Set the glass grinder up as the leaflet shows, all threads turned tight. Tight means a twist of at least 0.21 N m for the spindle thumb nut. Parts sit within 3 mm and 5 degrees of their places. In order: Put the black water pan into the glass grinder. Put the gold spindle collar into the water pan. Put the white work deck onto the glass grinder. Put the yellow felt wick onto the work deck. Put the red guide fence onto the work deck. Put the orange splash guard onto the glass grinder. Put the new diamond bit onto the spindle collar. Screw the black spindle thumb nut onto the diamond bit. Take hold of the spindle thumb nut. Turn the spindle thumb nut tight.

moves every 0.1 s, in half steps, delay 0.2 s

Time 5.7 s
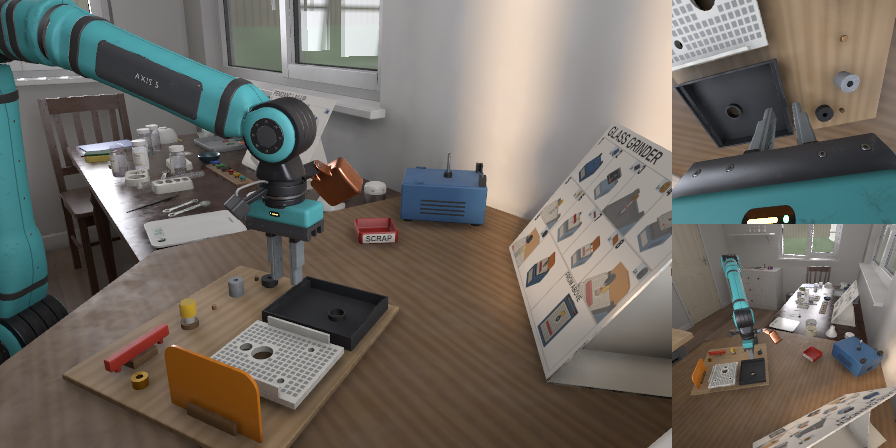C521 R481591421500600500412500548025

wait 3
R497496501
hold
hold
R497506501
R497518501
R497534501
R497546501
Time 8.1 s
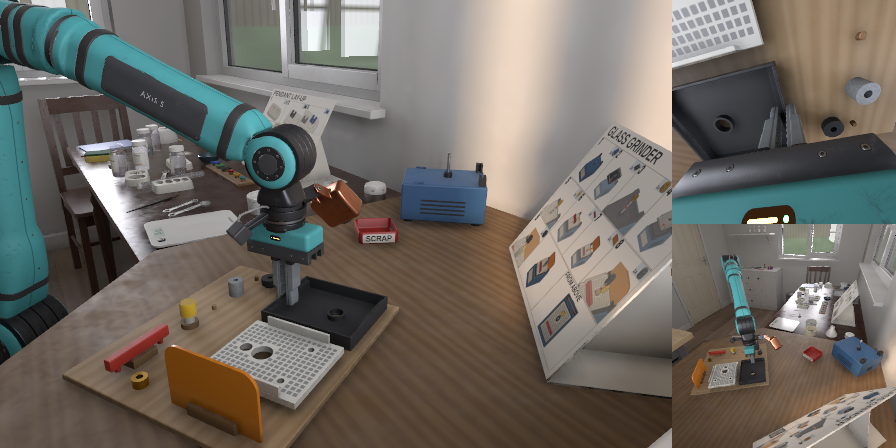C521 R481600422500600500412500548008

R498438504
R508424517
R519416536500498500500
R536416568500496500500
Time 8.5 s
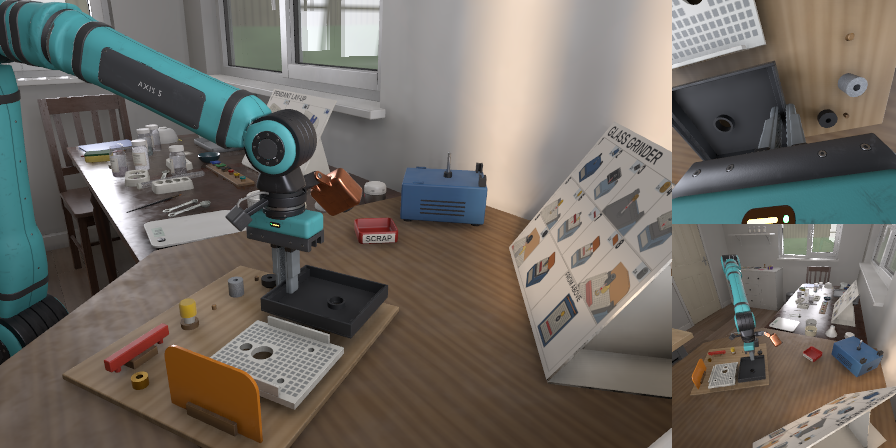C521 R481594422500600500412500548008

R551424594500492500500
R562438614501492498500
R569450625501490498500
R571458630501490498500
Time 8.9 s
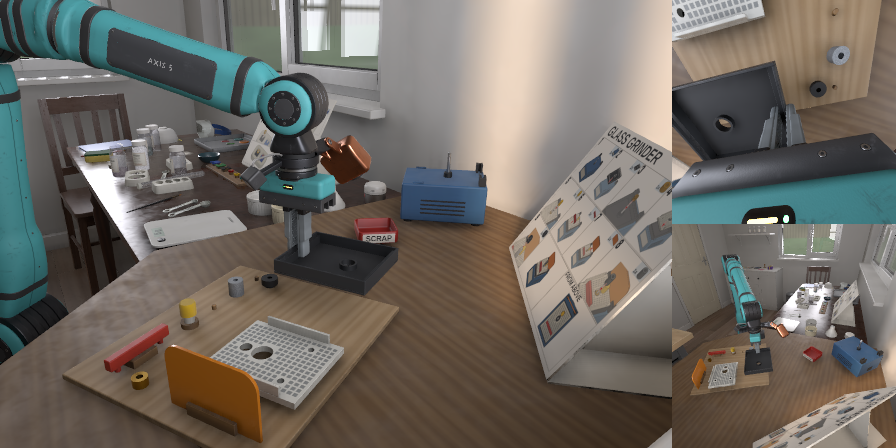C521 R487582431499600500411499546008

R572462633501490498500
R572464633501490498500
R572464633501490498500
R572464631503490499500
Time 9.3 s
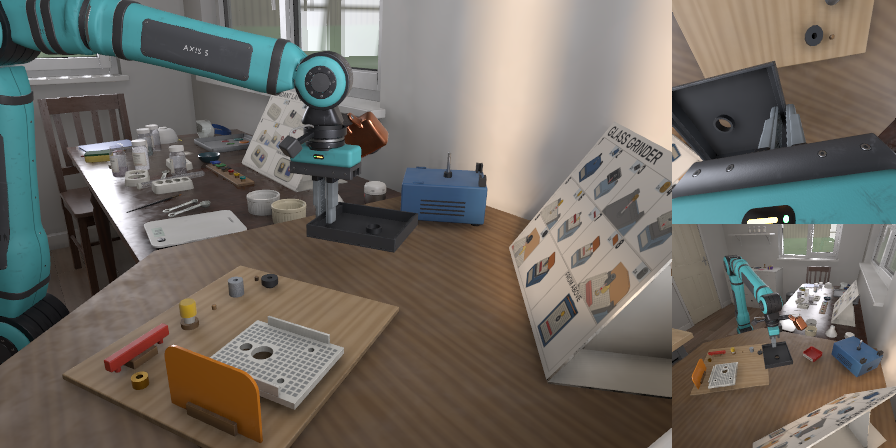C521 R498575451500600500409500542008

R572464631503490499500
R572464631502492501500
R572464631500492500500
R572464633500492500500
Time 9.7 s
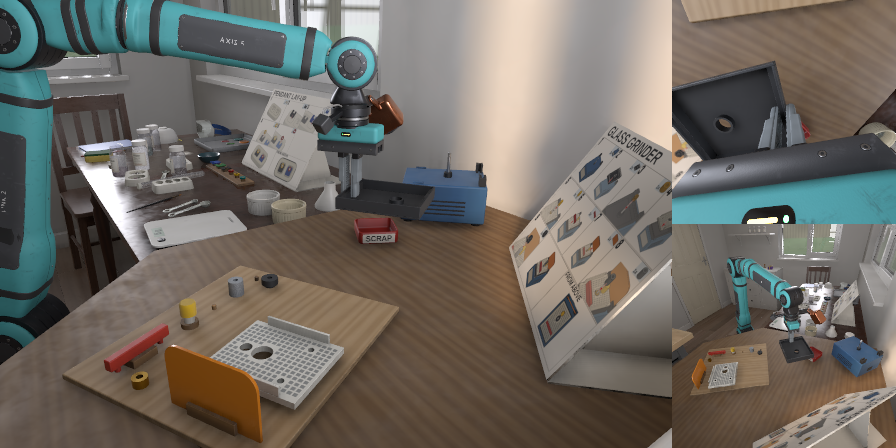C521 R509570470500600500407500537008

R572464631501490498500
R572464631501490498500
R572464631501490498500
R571464630501490498500
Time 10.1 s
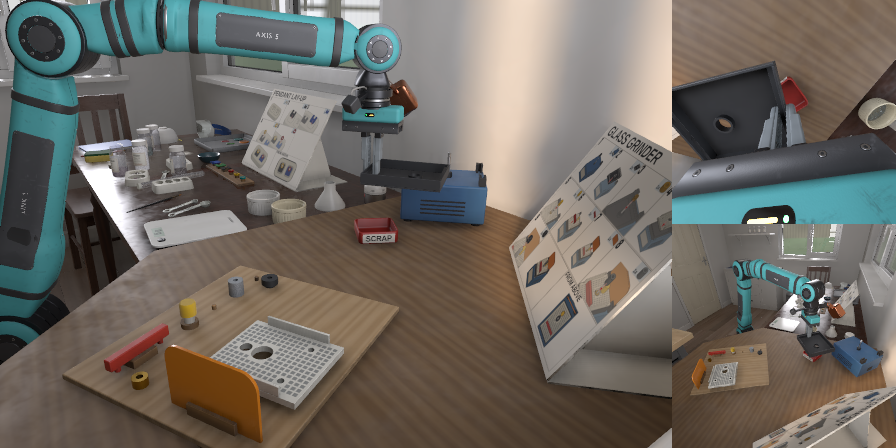C521 R520565490499600500405500533008

R571464630501490498500
R570466628503490499500
R569470625503490499500
R566480620
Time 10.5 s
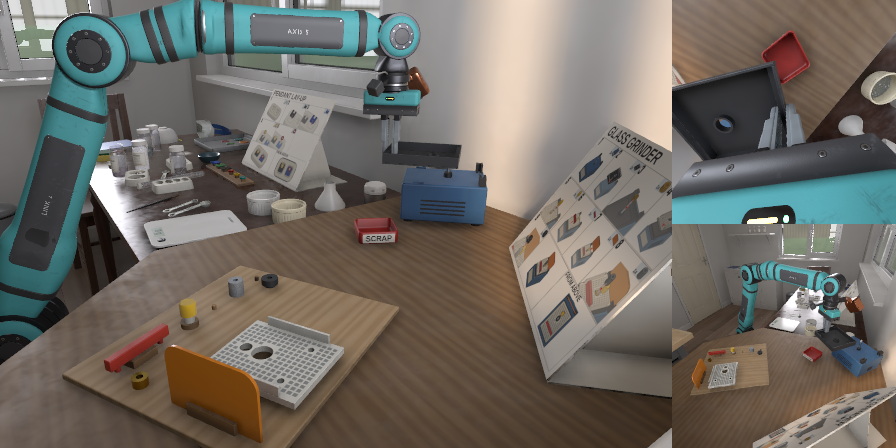C521 R531560510500600500404500528008

R561492613500492500500
R551516594500494500500
R538540573500494500500
R522560544
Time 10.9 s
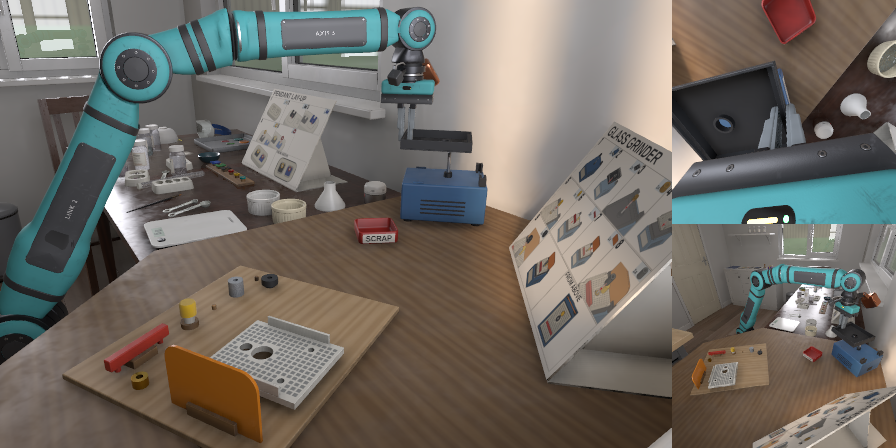C521 R542558529500600500403500523008

R509568524
R503566508
R500556500
R498536499
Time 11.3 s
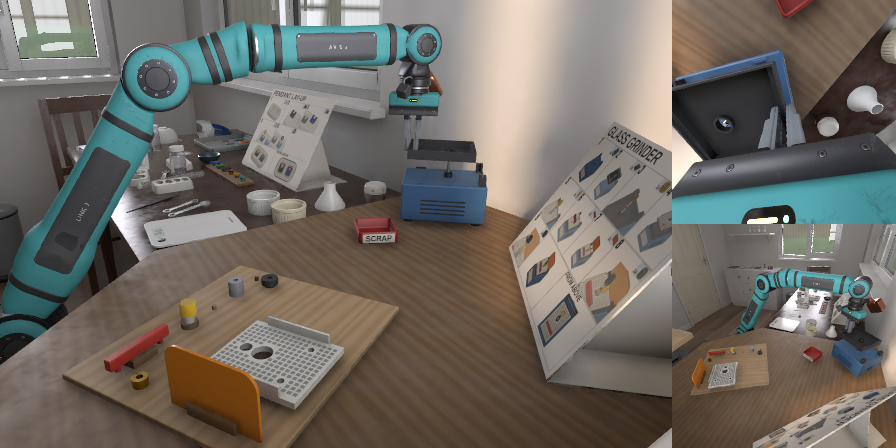C521 R546566536499600500402499521008

hold
hold
hold
hold
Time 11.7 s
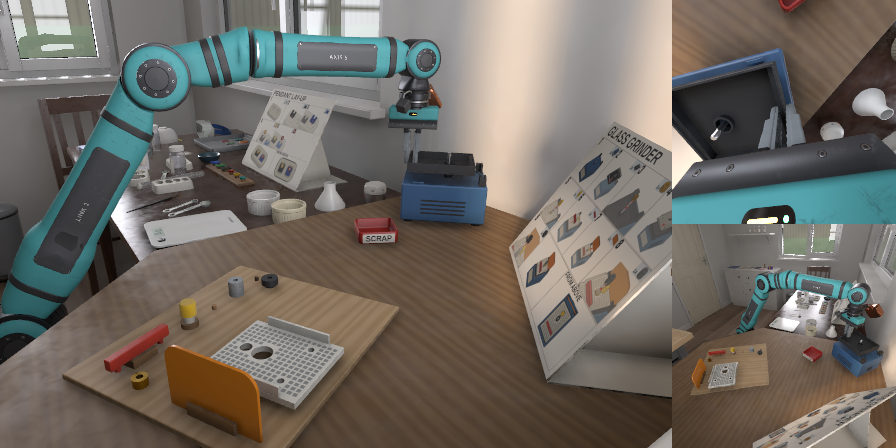C521 R546573536499600500402499521008

hold
R499496497
R498496495
hold
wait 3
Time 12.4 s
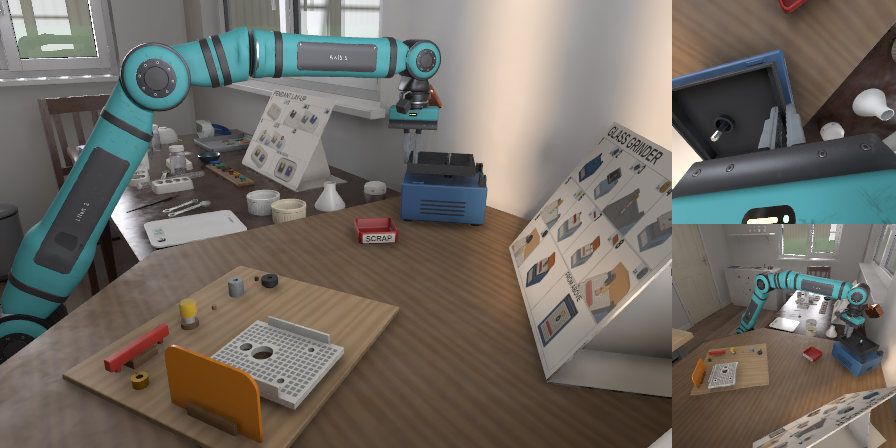C521 R546573536499600500402499521008

R498506499499500497500
R497514501
R497522501
R497522501
R498518499501500498500
R497510497
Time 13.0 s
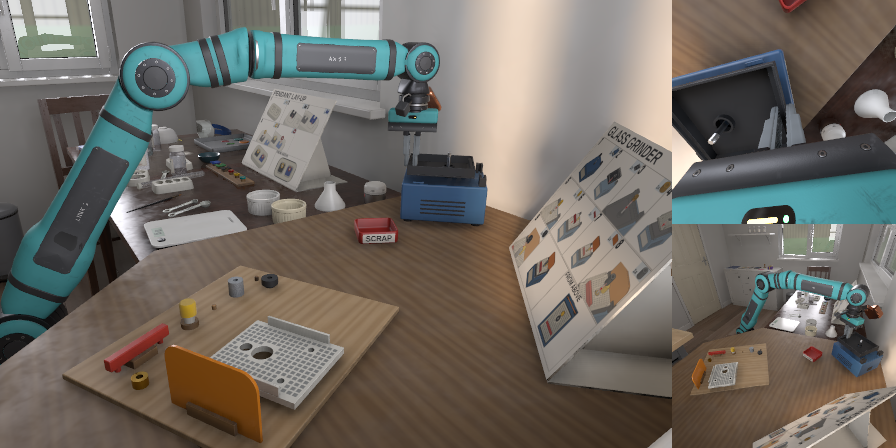C521 R546575536500600500402500521008

R498504499
R498502499
hold
R498500499
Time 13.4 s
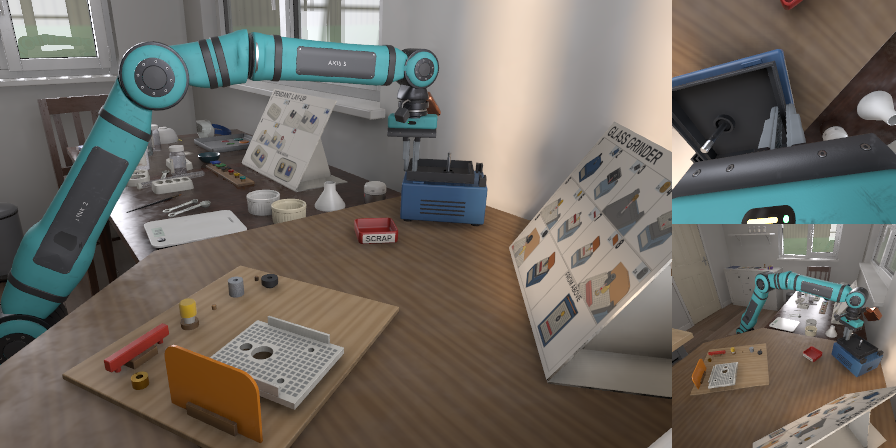C521 R546578536501600500402501521008

R496500498
hold
hold
hold
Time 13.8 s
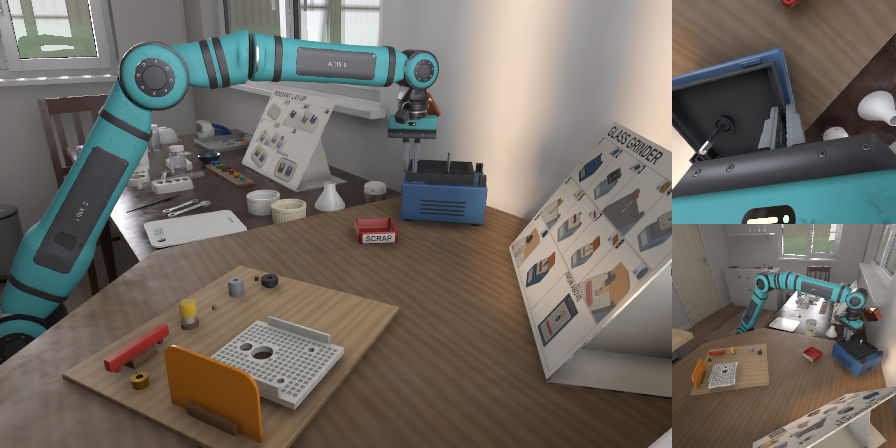C521 R546578536501600500402501521008

hold
R499498497500500500511
hold
hold
hold
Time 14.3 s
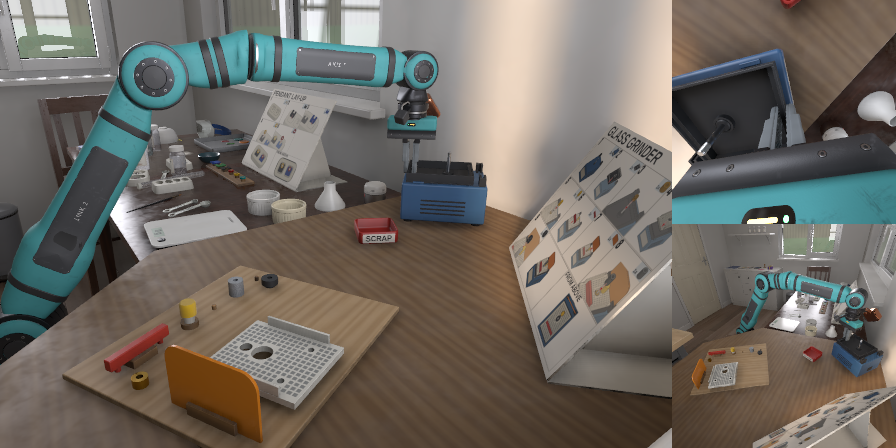C521 R546579536501600500402501521009

R498496499
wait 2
R498482499
R495464496
R486440481500504500500
R473424460500510500500
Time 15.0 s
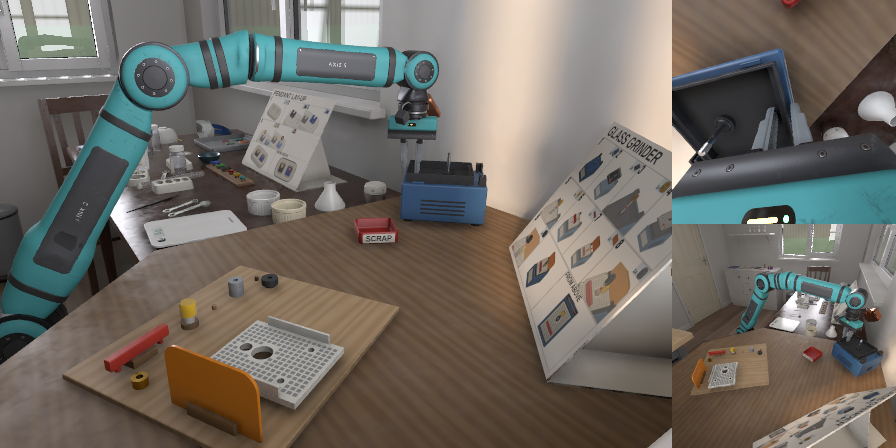C521 R546578536501600500402501521019

R451432427501520498500
R432452399501528498503
R418478380500534500500
R412496369500536500500
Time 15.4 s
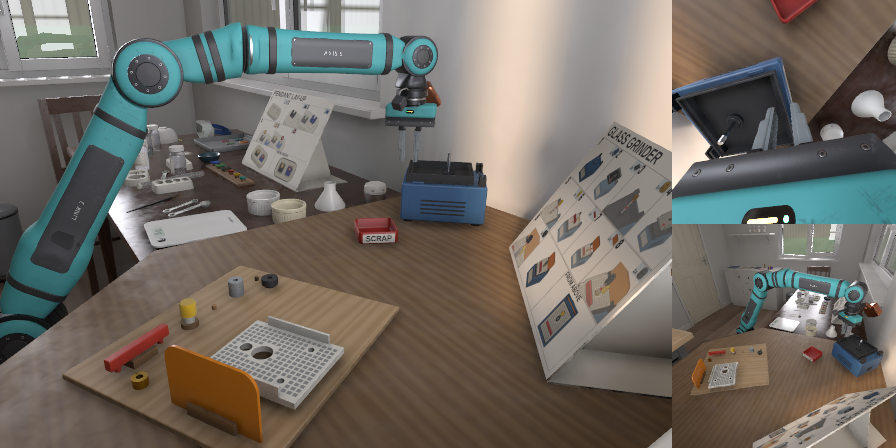C521 R543569532501600500403501525019

R411508366500536500500
R409510366500536500500
R409512366500536500500
R409512366500536500503
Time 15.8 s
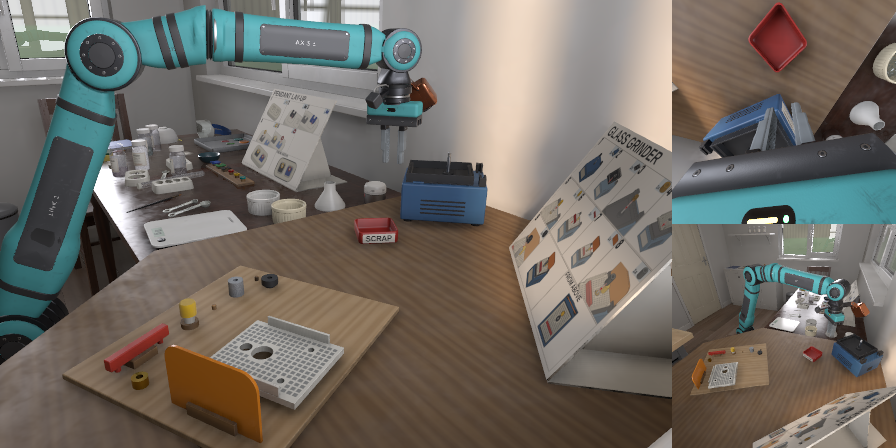C521 R531568513501600500409501542022

R409514366497538501500
R409512366497538501500
R409512366497538501500
R409512366500536500500
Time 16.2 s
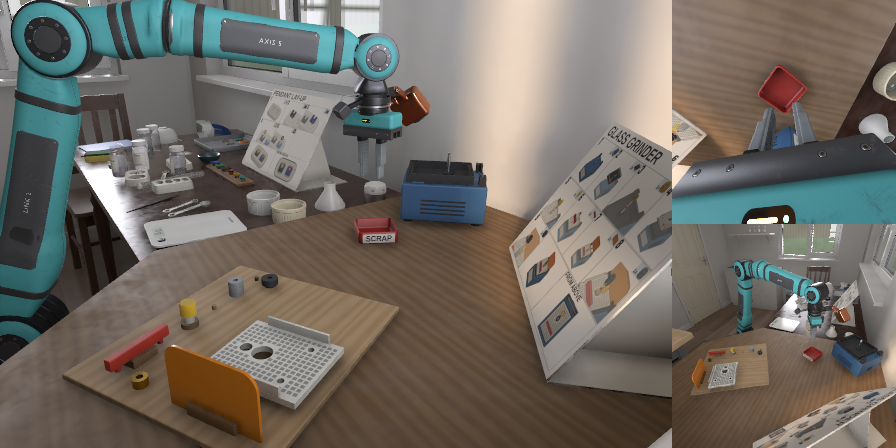C521 R518570493501600500419500559025

R410512364500536500500
R409514366500536500503
R409512366498536499500
R409514366498536499500
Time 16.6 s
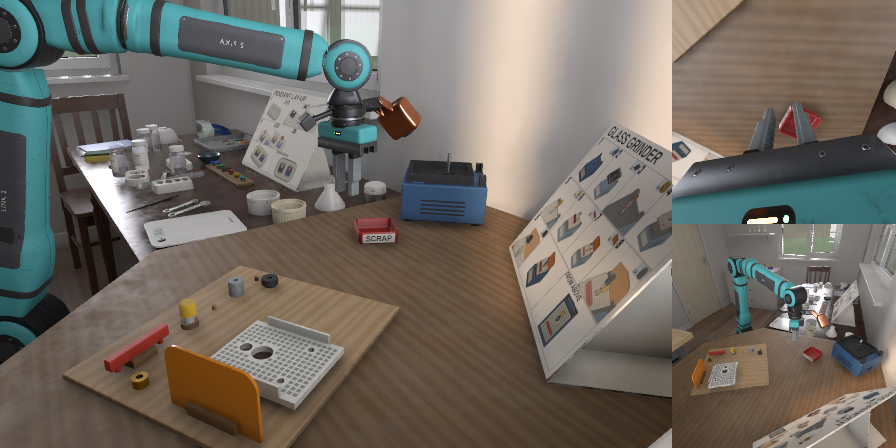C521 R504572473501600500432500574025

R409512366497536501500
R409514366499538502500
R412514365499538502500
R412514365500538500503
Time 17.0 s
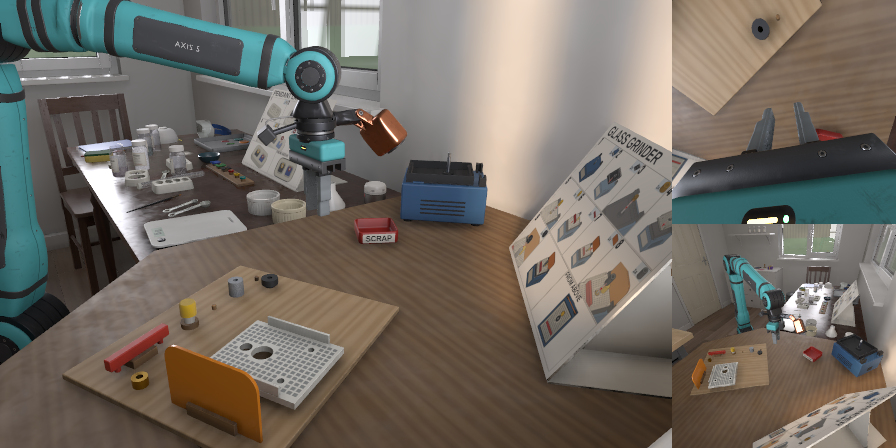C521 R491575453501600500448500585028

R411512366498536499500
R409512366498536499500
R409512366497536501500
R409514366497536501500
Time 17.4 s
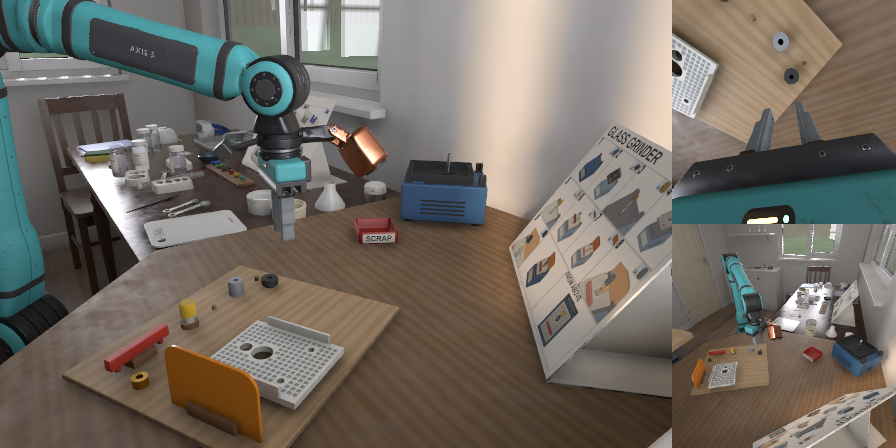C521 R478577432501600501466500594031

R411514366497536501500
R411514366497536501503
R411512366497536501500
R413514367499536502500
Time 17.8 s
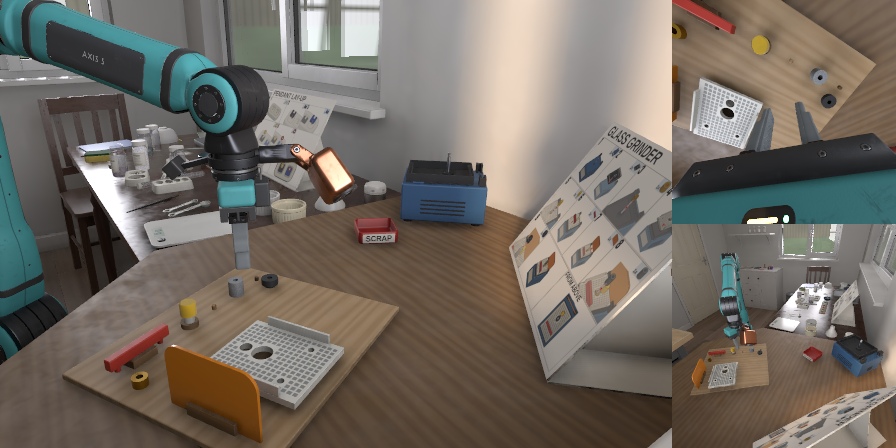C521 R464580412501600500484500599031

R415520373499536502500
R419526379499534502500
R428536389497530501500
R437544403497526501500
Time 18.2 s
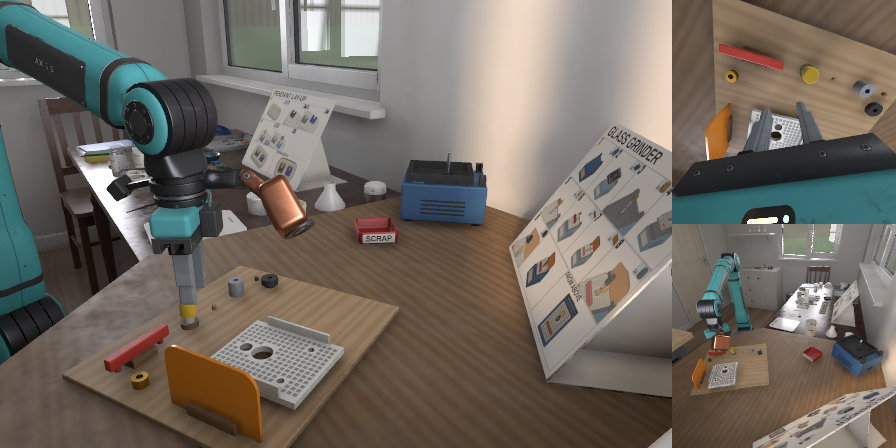C521 R451582392500600501503499600034

R454548428497518501500
R469546454497512501500
R483534478
hold
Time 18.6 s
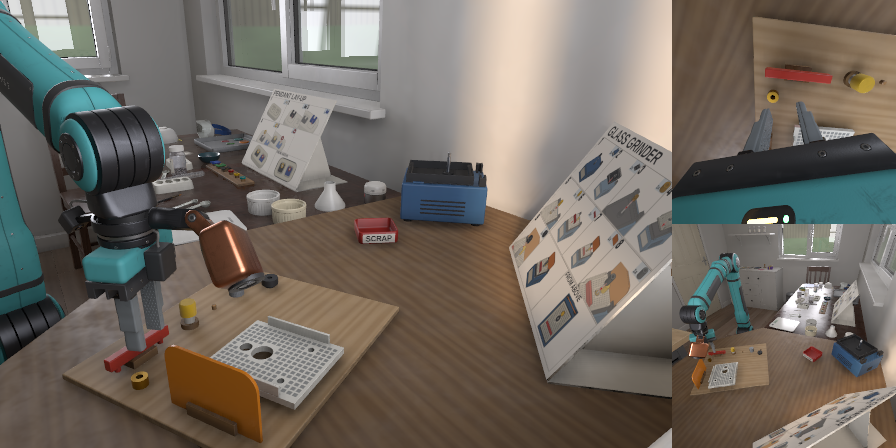C521 R441588377500600500518499598034

hold
hold
hold
hold
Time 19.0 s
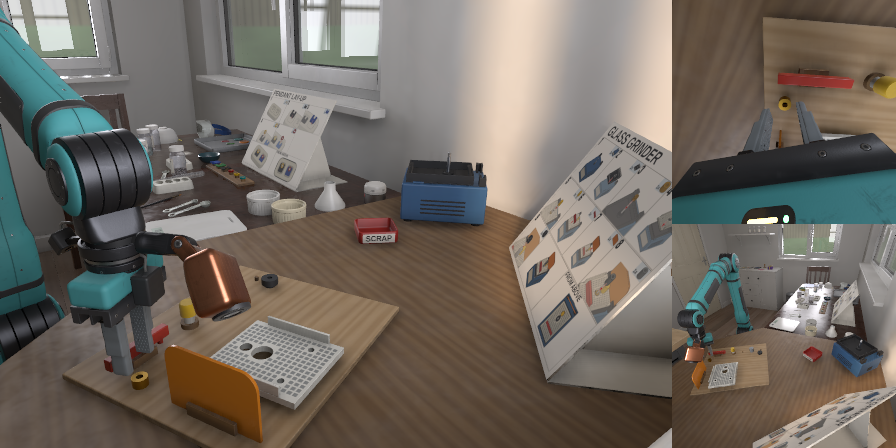C521 R439593374500600500521500598034

hold
hold
R500498504
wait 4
R499506502
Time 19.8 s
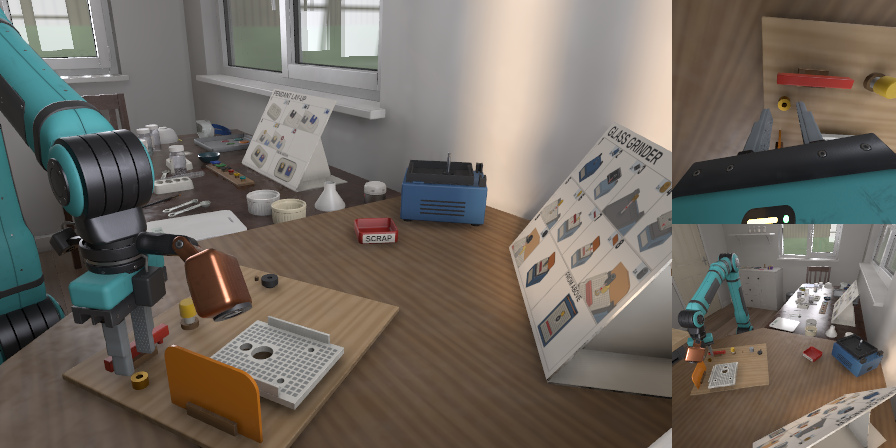C521 R439593374500600499521501598034

R499514502
R499528502
R499536502
R499538502
R499532502
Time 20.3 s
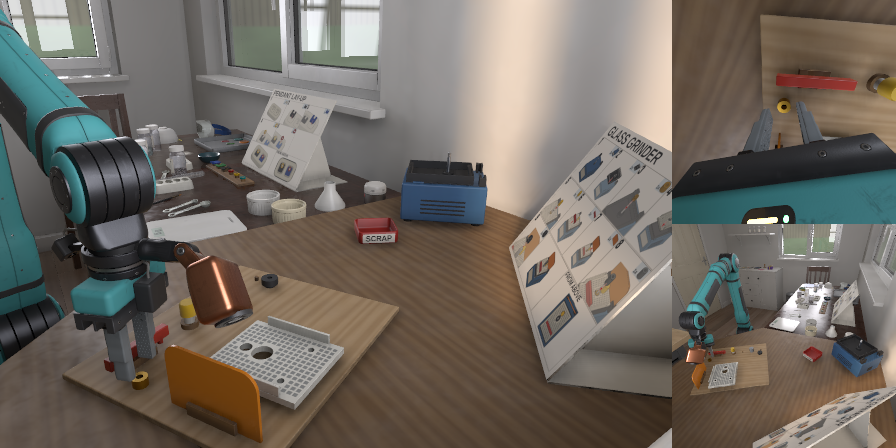C521 R439596374500600499521501598034

hold
hold
R499502502
R499500502500500500466
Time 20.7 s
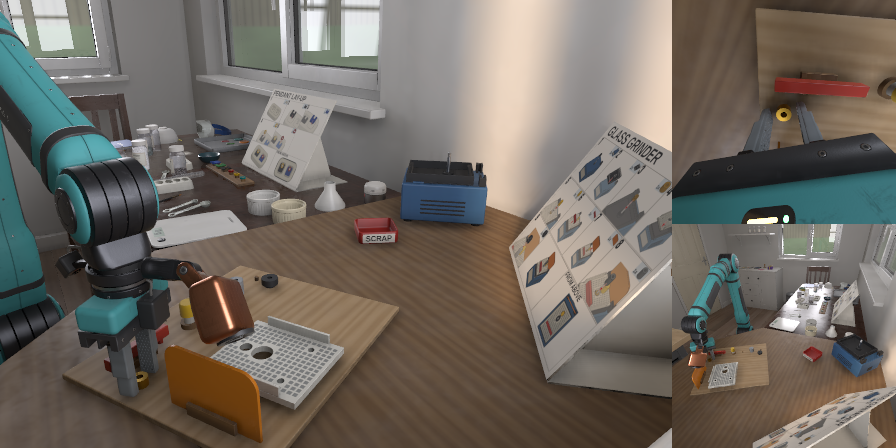C521 R439601374500600500521501598034

hold
hold
hold
hold
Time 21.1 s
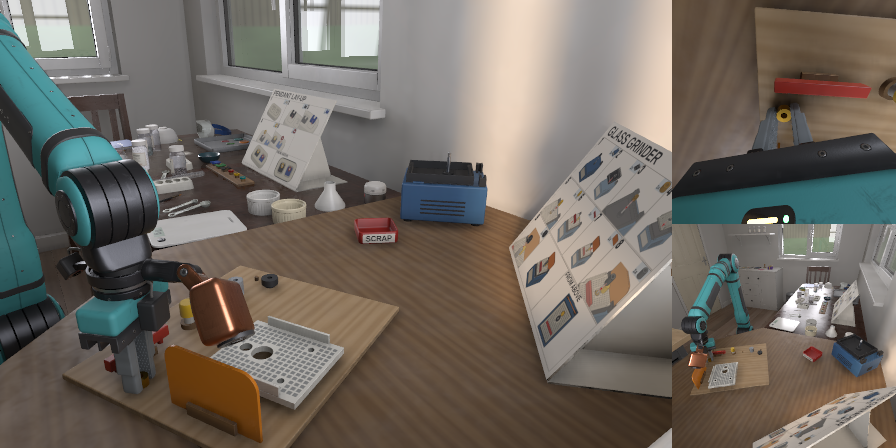C521 R439601374500600500521500598019

hold
R499482502
R501466503
R509442515
R522424531
R546420561500502500500
R567426587501504498500
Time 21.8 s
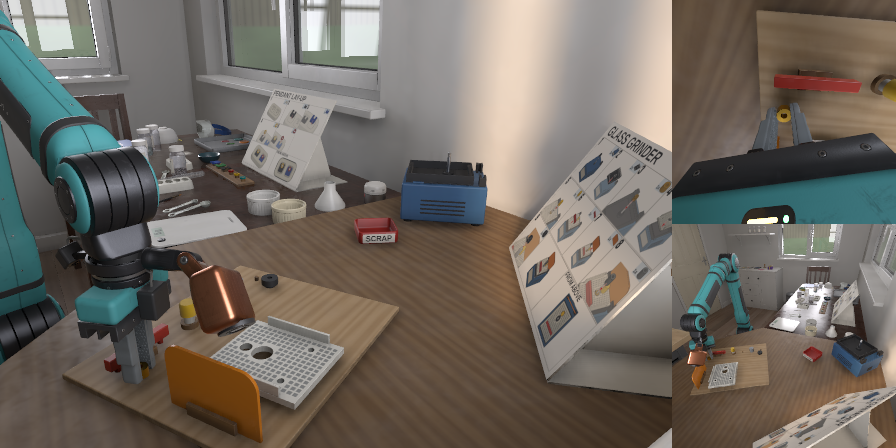C521 R440596375500600500521500598019

R583442607
R591454617501504498500
R596462621500504500500
R597466624
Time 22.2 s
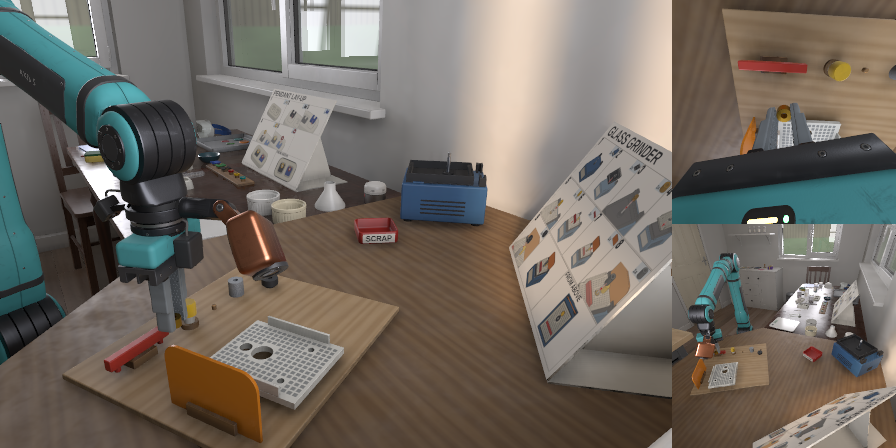C521 R450586387500600499522501597019

R597466624503504499500
R597468624503504499500
R597468624503506499500
R599470625
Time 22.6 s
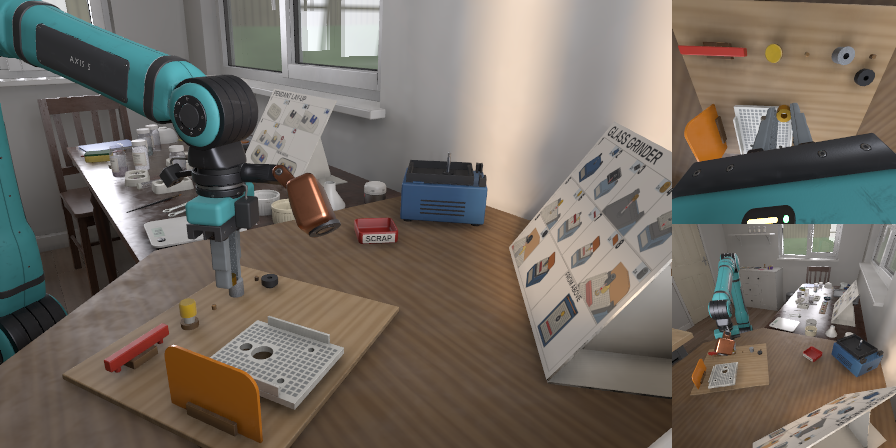C521 R465581405500600499524501597019

R599468625501504498500
R599468625501504498500
R596468626501504498500
R596468626501504498500
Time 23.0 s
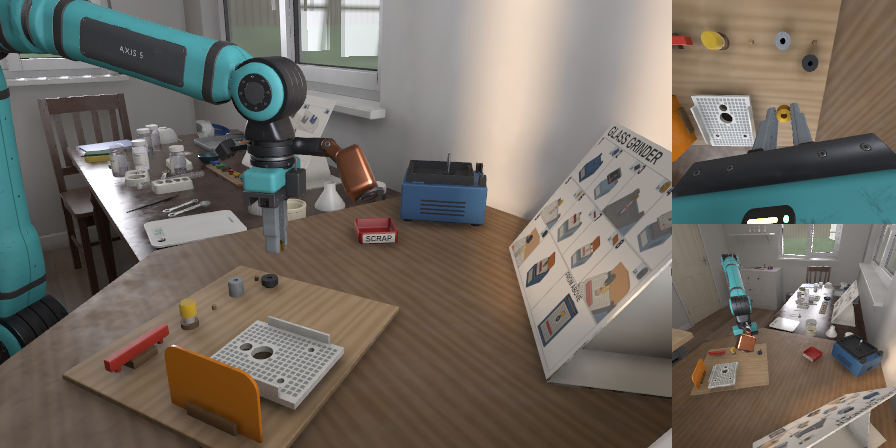C521 R480576423500600499527501596019

R597468624502504501500
R597468624502504501500
R600470623502504501500
R597470624501506498500
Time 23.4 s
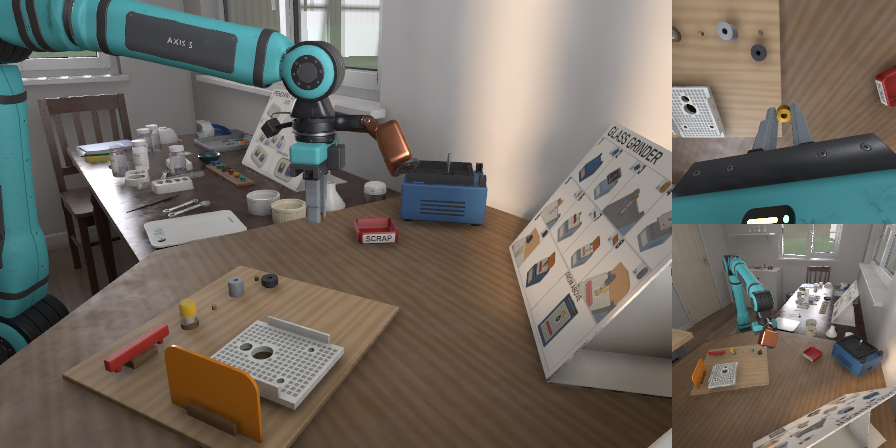C521 R494571442500600499529501596019

R597470624
R597468624501504498500
R598468622503504499500
R598468622502504501500
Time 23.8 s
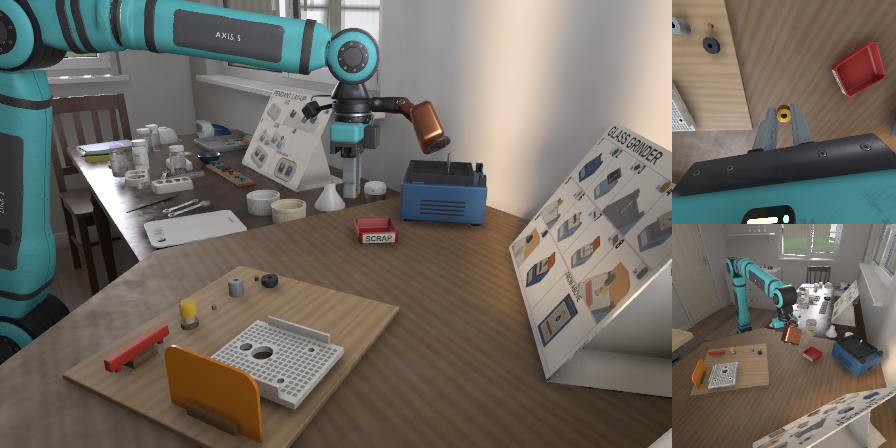C521 R510567461500600499531501595019

R596468621502504501500
R596468621500504500500
R596468621501504498500
R596468621501504498500
